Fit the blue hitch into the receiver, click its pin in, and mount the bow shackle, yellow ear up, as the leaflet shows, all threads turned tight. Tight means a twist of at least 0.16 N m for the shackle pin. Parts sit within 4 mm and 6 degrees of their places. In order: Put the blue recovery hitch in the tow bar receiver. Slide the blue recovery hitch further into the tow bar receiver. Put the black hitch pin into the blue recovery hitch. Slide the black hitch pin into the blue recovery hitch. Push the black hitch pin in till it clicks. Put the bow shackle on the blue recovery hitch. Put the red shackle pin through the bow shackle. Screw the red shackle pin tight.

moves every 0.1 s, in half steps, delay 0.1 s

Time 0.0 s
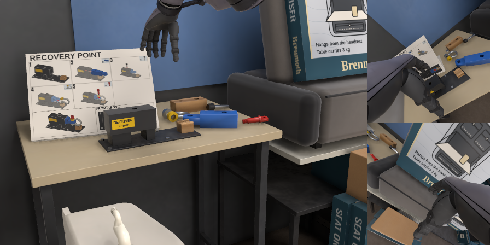C517 R678538580500600500457500590096t515488623i526605624m505606625r484606622l460602603e732501489 L489536534500600500543500410096t515512623i526395624m505394625r484394622l460398603e527491435

hold
B498504506
B492515520
B485529537
B478541552
B475547559
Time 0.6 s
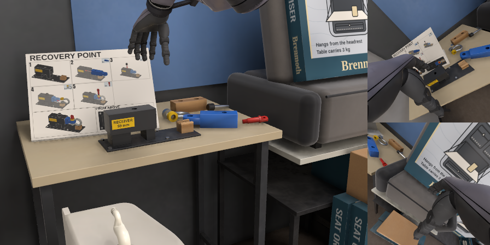C517 R660538573500600500448500586096t515488623i526605624m505606625r484606622l460602603e723501489 L477536509500600500552500414096t515512623i526395624m505394625r484394622l460398603e525491414

B475546558
B478541553
B484530539
B491516521
B499504508
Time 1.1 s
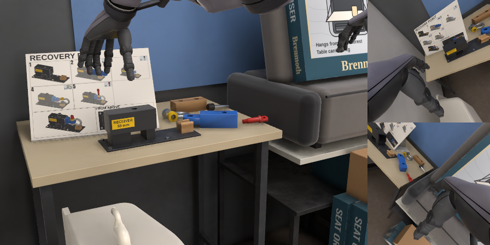C517 R633539557500600500435500576096t515488623i526605624m505606625r484606622l460602603e708501485 L462536463500600500565500424096t515512623i526395624m505394625r484394622l460398603e526491378

B505499510
B509499522
B513501535
B516503545
B519505554
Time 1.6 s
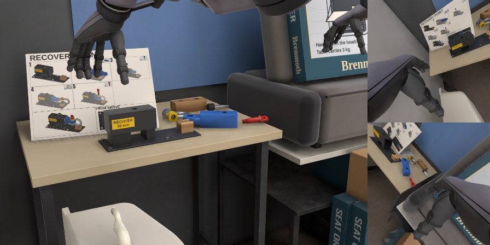C517 R622538562500600500429500570096t515488623i526605624m505606625r484606622l460602603e704501493 L460537455500600500571500430096t515512623i526395624m505394625r484394622l460398603e529491376

B522506563
B524506570
B525506574
B526506576
B527506578
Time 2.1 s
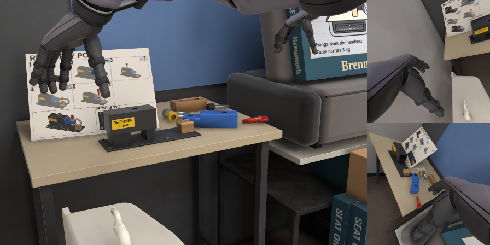C517 R584538565500600500414500550096t515488623i526605624m505606625r484606622l460602603e682501519 L454536421500600500586500449096t515512623i526395624m505394625r484394622l460398603e539491362

B527506578
B526506574
B524505571
B522504563
B520504557
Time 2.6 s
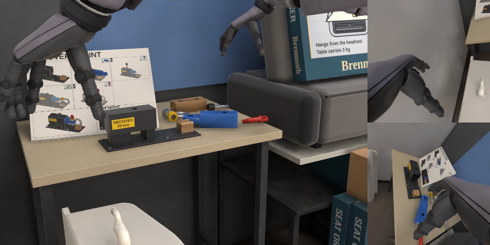C517 R542538559500600500403500524096t515488623i526605624m505606625r484606622l460602603e649501541 L457536384500600500597500476096t515512623i526395624m505394625r484394622l460398603e556491351

B517504548
B513503538
B509502527
B505501515
hold
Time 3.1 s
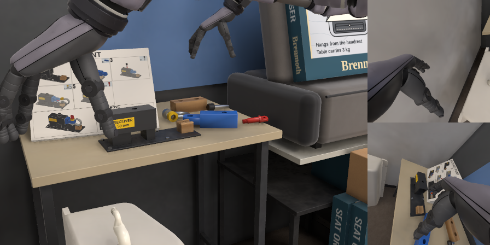C517 R521538550500600500400500509096t515488623i526605624m505606625r484606622l460602603e626501550 L463536364500600500600500491096t515512623i526395624m505394625r484394622l460398603e568491347

hold
B500500500
E489500
E466499
E435498
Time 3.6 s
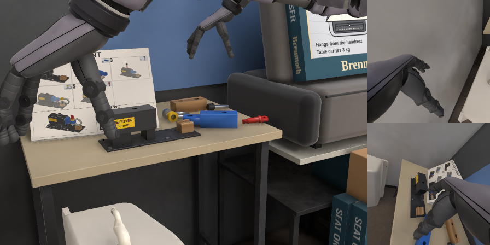C517 R521538550500600500400500509096t515488623i526605624m505606625r484606622l460602603e626501550 L463536364500600500600500491096t515512623i526395624m505394625r484394622l460398603e568491347

E404496
E377495
E357495
E347495
E347495
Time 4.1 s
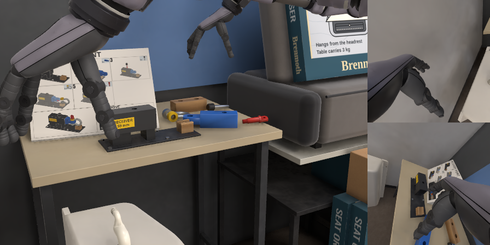C517 R521538550500600500400500509096t515488623i526605624m505606625r484606622l460602603e626501550 L463536364500600500600500491096t515512623i526395624m505394625r484394622l460398603e568491347

E357495
E377495
E404496
E438498
hold
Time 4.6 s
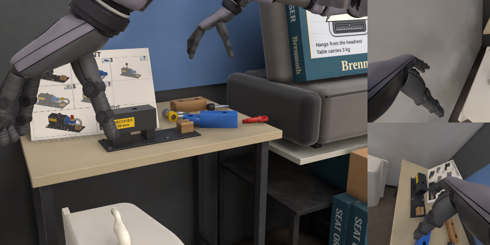C517 R521538550500600500400500509096t515488623i526605624m505606625r484606622l460602603e626501550 L463536364500600500600500491096t515512623i526395624m505394625r484394622l460398603e568491347

hold
hold
hold
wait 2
R500502500500498500500
R499512497500488500500t500503501i500497501m500496500r500496500l501497501
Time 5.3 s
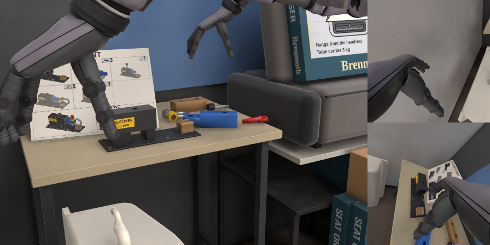C517 R521538550500600500400500509096t515488623i526605624m505606625r484606622l460602603e626501550 L463536364500600500600500491096t515512623i526395624m505394625r484394622l460398603e568491347

R497526495500474500500t500507501i499493501m500493500r501493500l501495503
R499544497500456500500t500510501i499490501m500490500r501490500l502493504
R500558500500442500500t500511500i499489500m500489500r501490500l501494503
R505568512500432500500t500508500m500495500r500495500
R507572525498430499500t500511501i500496500m500497500r500495500l501496502
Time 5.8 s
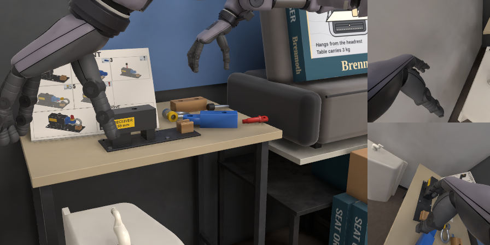C517 R521552550500600501407501465077t515501624i525592626m505594625r485594622l462593608e623493568 L463536364500600500600500491096t515512623i526395624m505394625r484394622l460398603e568491347

R510574543498428499500t500502500i500500499m500499500r500499500l500499501
R510576557498426499500t500501500i500498500m500495500r500496500l501497501
R509568566498432499500t500511500i500493501m500496500
R509564574498436499500t499500500i500498500m500499500r500499500
R507560578500440500500t500502500i500498500m500499500r500499500
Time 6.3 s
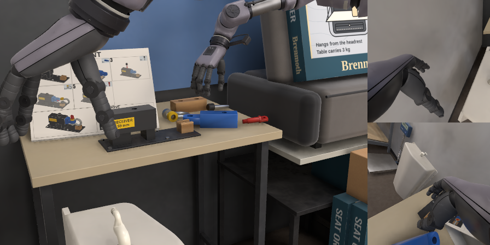C517 R524571566501600501447501415063t515510625i524587626m505590625r485590622l464587610e607488583 L463536364500600500600500491096t515512623i526395624m505394625r484394622l460398603e568491347

R507554578500444500500t500494499i500502499
R509548572498452499500
R508540567498460499500t500497500
R506530550500470500500i500501500
R503518530501480498500
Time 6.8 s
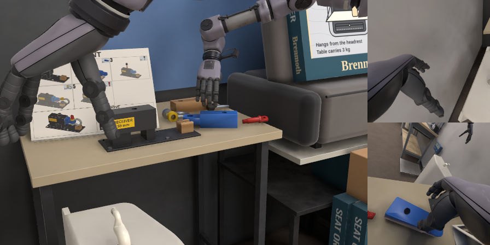C517 R526582583499600499484499401070t515504624i524589625m505589625r485590622l464587610e593495581 L463536364500600500600500491096t515512623i526395624m505394625r484394622l460398603e568491347

R504510514501490498500
R501504509503496499500
R501502504
hold
hold
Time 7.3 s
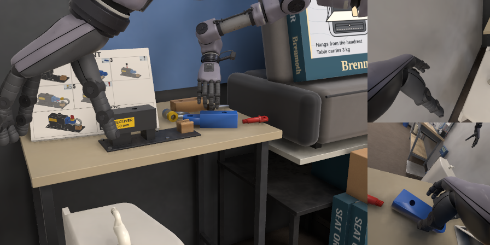C517 R526584586500600500491500400070t515504625i524589625m505589625r485590622l464587610e588498579 L463536364500600500600500491096t515512623i526395624m505394625r484394622l460398603e568491347

hold
R498518499t500503500i500497500m500497500r500497500l500499500
R497538497m500499500
R497550495t501513500i499492501m500496500
R498554499t500501500i500499500m500499500
R498546499m500499500
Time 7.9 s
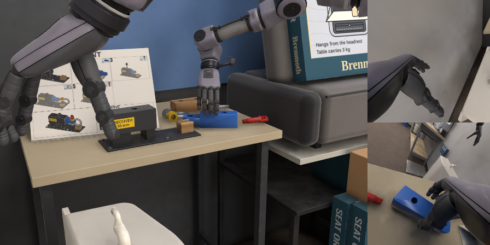C517 R526593586500600500490500400059t515511625i524584626m505587625r486587622l464583611e581503573 L463536364500600500600500491096t515512623i526395624m505394625r484394622l460398603e568491347

R498532499l500499500
R500516500l499504499
hold
Rl499506498
Rt500501500i500497500m500498500r500498500
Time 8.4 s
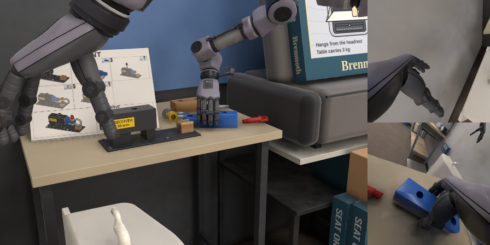C517 R525599586500600500491500400064t515507625i524586625m505586625r486587622l464584611e577505571 L463536364500600500600500491096t515512623i526395624m505394625r484394622l460398603e568491347

Rt500504500i499494500m500495500r500495500l500499499
Rl500499499
Rt500504500i499495500m500495500r500495500l499503499
Rt500504500i500495500m500495500r500495500l499506498
Rt500504500i500495500m500495500r500495500
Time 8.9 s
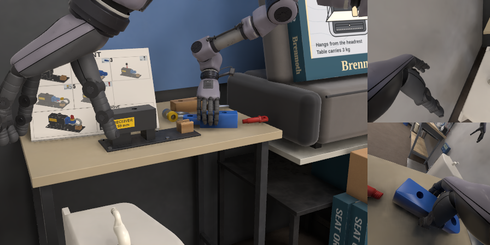C517 R525599585500600500491500400054t515511625i523579625m505581625r486581622l464583611e577505571 L463536364500600500600500491096t515512623i526395624m505394625r484394622l460398603e568491347

Rt500504500i500499500m500495500r500495500
Rt500504500i500501500m500500499r500495500l499504499
Rt500504500i500501500m500501500r500500499
Rt500507499i500496500m500497499r500499500
Rt502522496i499488499m500492499r500497499l500501500
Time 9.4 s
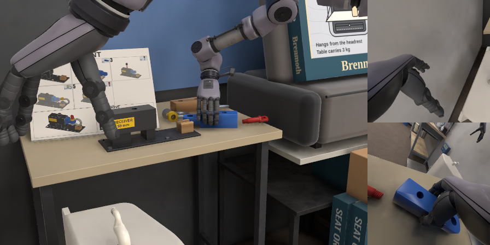C517 R526599585500600500491500400046t515517624i523578625m505578625r486578622l463588609e577505571 L463536364500600500600500491096t515512623i526395624m505394625r484394622l460398603e568491347

Rt503535489i498480496m500487497r500495499l500499500
Rt504539487i498478495m500486497r500493499l500498501
Rt504539486i498477494m500485496
Rl500498500
Rl500499500
hold
R499496502
R499480502
R497460501500504500500
R490440499500520500500
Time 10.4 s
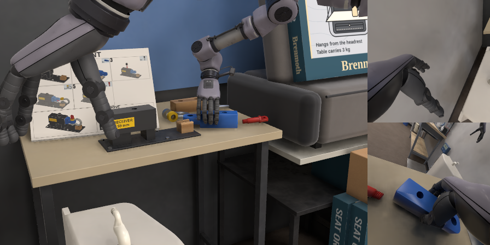C517 R526597585500600500490500400044t515518624i523577625m505577625r486577622l464586610e580504573 L463536364500600500600500491096t515512623i526395624m505394625r484394622l460398603e568491347

R483426495500538500500
R477438487499558502500
R470462480497574501500
R467478477497580501500
R465482479499580502500
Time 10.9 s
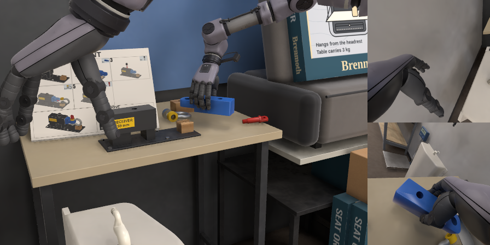C517 R520584582501600500444501417044t515518624i523577625m505577625r487577622l464586610e598495580 L463536364500600500600500491096t515512623i526395624m505394625r484394622l460398603e568491347

R466484481500582500500
R466488481499582502500
R464488481501582503500
R463490478501582503500
R462492480501582503500
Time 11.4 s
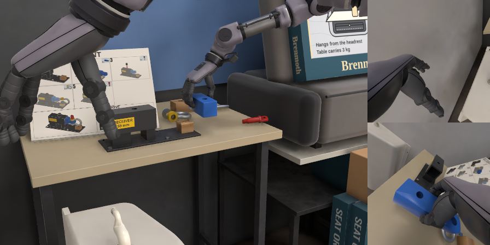C517 R512582577502600499402502479044t515518624i523577625m505577625r487577622l464586610e607503565 L463536364500600500600500491096t515512623i526395624m505394625r484394622l460398603e568491347

R462494480501580503500
R462496480503582503500
R462500480504582501500
R462502480502580501500
R462504480502580501500
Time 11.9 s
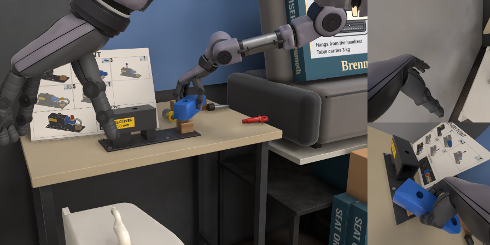C517 R504583572501600499411501546044t515518624i523577625m505577625r487577622l464586610e602514543 L463536364500600500600500491096t515512623i526395624m505394625r484394622l460398603e568491347

R466504481502570501500
R471504485504560501500
R480500492504542501500
R485498493502524501500
R492496498500512500500
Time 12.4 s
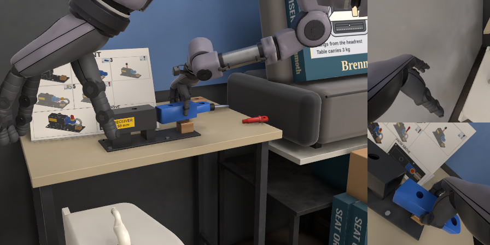C517 R496586567500600500454500589044t515518624i523577625m505577625r487577622l464586610e585520525 L463536364500600500600500491096t515512623i526395624m505394625r484394622l460398603e568491347

hold
R497494501
hold
hold
hold
hold
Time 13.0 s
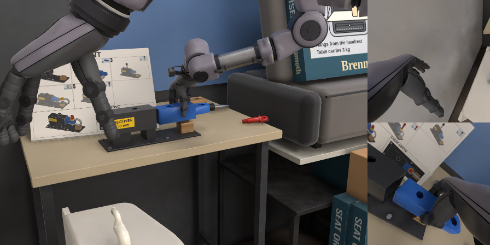C517 R496586567500600500457500590044t515518624i523577625m505577625r487577622l464586610e584520525 L463536364500600500600500491096t515512623i526395624m505394625r484394622l460398603e568491347

hold
R497492501
hold
R495494503
R497494501
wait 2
R498494499499500504500
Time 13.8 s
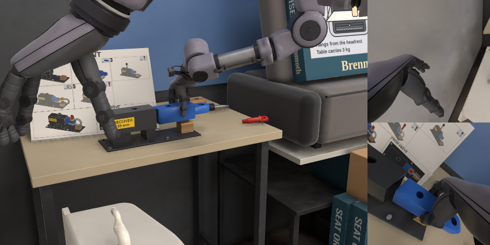C517 R495586567500600500457500590044t515518624i523577625m505577625r487577622l464586610e583520525 L463536364500600500600500491096t515512623i526395624m505394625r484394622l460398603e568491347

R495494496500500506500
R490496493500498506500
R484496491
R480494492499500504500
R478492491
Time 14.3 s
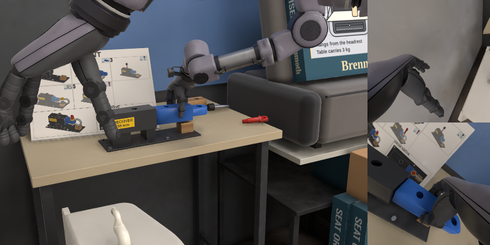C517 R492586565496600499457499590044t515518624i523577625m505577625r487577622l464586610e582520524 L463536364500600500600500491096t515512623i526395624m505394625r484394622l460398603e568491347

R471494487
R461492484
R455492482
R456492480
R463494484
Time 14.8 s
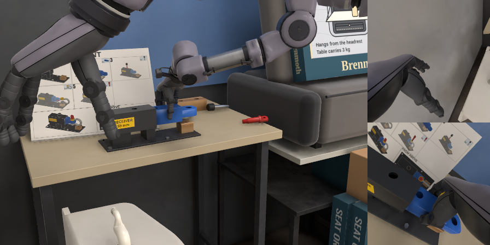C517 R483586560495600499457499590044t515518624i523577625m505577625r487577622l464586610e573520520 L463536364500600500600500491096t515512623i526395624m505394625r484394622l460398603e568491347

R472494489
R487494496
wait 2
R497498501t503530492i499483497m500489498r500495499l500499500
Rt501511498i500494499m500496499r500498500
Rt500499500i500501500m500501500r500501500l500501500
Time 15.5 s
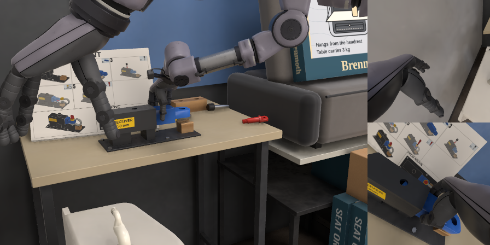C517 R479587559495600499457499590044t515517624i523576625m505577625r487577622l464585610e569519520 L463536364500600500600500491096t515512623i526395624m505394625r484394622l460398603e568491347

R500498500l500501500
Ri500501500m500501500r500501500l500500501
Rt501501500i500501500m500501500r500502500l500501500
Rt501499500i500503500m500503500r500504500l499504499
Rt501494500i501507500m500506500r499507500l498507498
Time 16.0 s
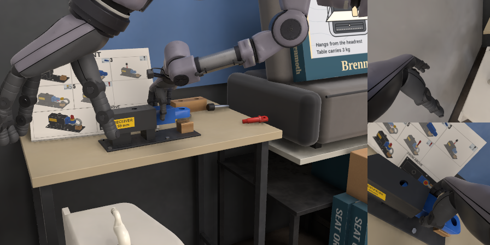C517 R479586559495600499457499590049t515515624i523578625m505578625r486579622l464586610e570519519 L463537364500600500600500491096t515512623i526395624m505394625r484394622l460398603e568491347

Rt500491500i501508500m500508500r499507500l498508497
Rt500494500i500505500m500505500l499505498
Rt500498500i500501500m500501500r500501500
Rt500501500i500498500r500499500l500501500
R502500501t500502500r500498500
R513500506i500499500l500499500
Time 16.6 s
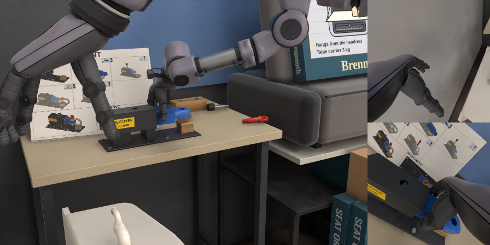C517 R479586559495600499457499590062t515508624i524585625m505585626r486586622l462593608e570519519 L463536364500600500600500491096t515512623i526395624m505394625r484394622l460398603e568491347

R527500515
R544502522l500498501
R547502523l501497501
R540500521
R527500515
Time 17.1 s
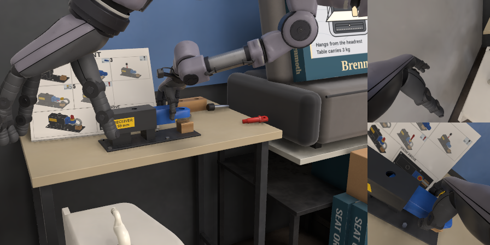C517 R488587564495600499457499590060t515509624i524584625m505585626r486585622l463590609e579520523 L463537364500600500600500491096t515512623i526395624m505394625r484394622l460398603e568491347

R513500506l500499501
Rl500498500
Rl501497500
Rt500501500i500498500m500498500r500498500
Rt500505500i500495500m500495500r500495500l501496500
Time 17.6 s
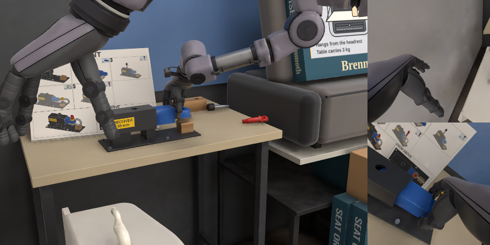C517 R491587565495600499457499590060t515509624i524584625m505585626r486584622l464586609e581520524 L463536364500600500600500491096t515512623i526395624m505394625r484394622l460398603e568491347

Rm500495500l501494500
Rt500505500i500495500m500495500r500495500l501494500
Rt500504500i500495500m500495500r500495500l501495500
Rt500504500i500495500m500495500r500495500l501494500
Rt500504500i500499500m500494500r500495500l501494500
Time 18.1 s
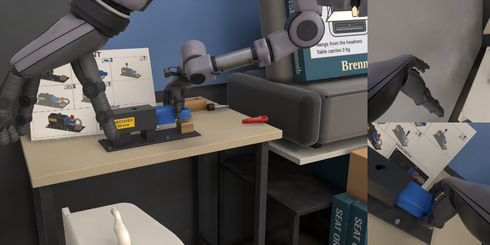C517 R491587565495600499457499590047t515515624i523578625m505577626r487577622l465578609e581520524 L463536364500600500600500491096t515512623i526395624m505394625r484394622l460398603e568491347

Rt500499500m500494500r500495500l501495500
Rt500506499i500496499m500498499r500499500l501496500
Rt502522496i499488498m500495498r500497499
Rt503538489i498481496m500492497r500496499
Rt504541486i498479495m500490497r500495499l500497500
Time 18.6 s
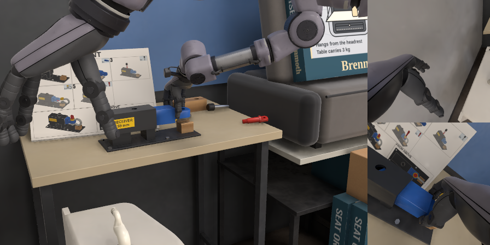C517 R491587565495600499457499590042t515518624i523575625m505574625r487574621l467572609e581520524 L463536364500600500600500491096t515512623i526395624m505394625r484394622l460398603e568491347

R498498499t505541486i498478495m500488497l500497500
R487500494i498477495l500497500
R472500489i498477494m500487496l500497500
R460500481r500495499l500497500
R451500475
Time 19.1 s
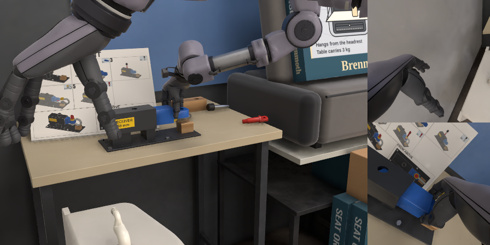C517 R488586564496600499457499590041t513518624i523574625m505573625r487574622l467572609e577520522 L464537365500600500600500491096t515512623i526395624m505394625r484394622l460398603e568491347

R457500476
R473502485
R484502491t507541485m500489497l500497500
R484502491
hold
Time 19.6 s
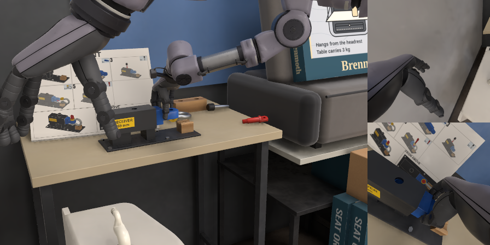C517 R481586560496600499457499590041t514518624i523574625m505573625r487573621l467572609e571519520 L464537364500600500600500491096t515512623i526395624m505394625r484394622l460398603e568491347

R491502495
hold
Rl499497500
Rt506532491i499484497m500491498r500497500l499498500
R495502496t502511498i500494499m500497499r500499500l500499500
R499502497t500499500i500501500m500501500r500501500l500501500
R499502497
R499498497i500501500m500501500r500501500l500501500
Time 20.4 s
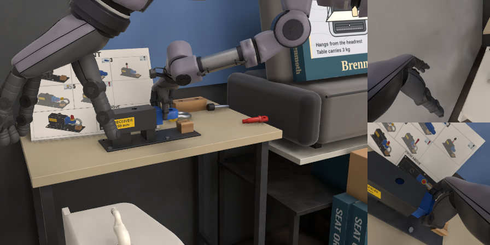C517 R481586560495600499457499590045t513515624i523576625m505574625r487574621l467573609e571519520 L463537364500600500600500491096t515512623i526395624m505394625r484394622l460398603e568491347

R501482498t501500500m500501500r500501500l500501500
R502464501t501498500i500503500m500503500r500503500l499503500
R504448501t501494500i501507500m500507500r499506500l498508500
R506440502t501492500i501510500m500509500r499509500
R504452501m500508500r499509500l499507500
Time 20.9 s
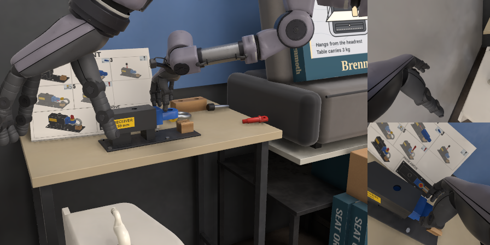C517 R481575560495600499457499590057t514511624i524583625m505581625r486580622l465580610e574520519 L463536364500600500600500491096t515512623i526395624m505394625r484394622l460398603e568491347

R502470501t501497500i500503500r500505500
R502484501l499503500
Rt500501500i500498500l499503500
R499498502t500501500i500499500
hold
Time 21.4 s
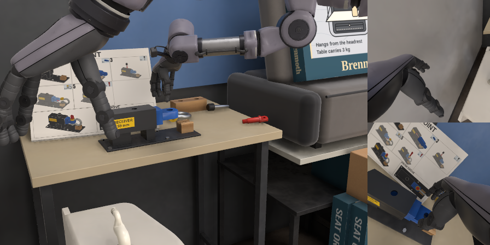C517 R482571561495600499457499590062t515508624i524585625m505586625r486585622l464586609e574520519 L463536364500600500600500491096t515512623i526395624m505394625r484394622l460398603e568491347

hold
hold
hold
hold
R501500498
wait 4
Rt500498500i500503500m500495499r500499500
Rt500492501i501509501m500478490r501484496l501494501
